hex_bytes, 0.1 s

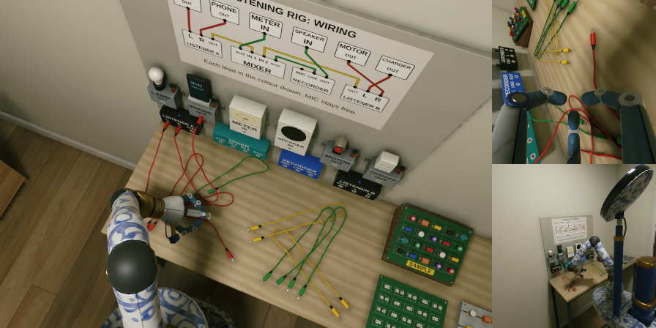R -111 1192 315, 76 65 2, -64 74 20, 26, tips 0 -21 133, 18 10 132, -18 10 133. Base. Camera 1282, 1 93 38, 100 -1 0

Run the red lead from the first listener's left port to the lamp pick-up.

8547A78767A390B8F2D1E800800800800800800800800800800800800
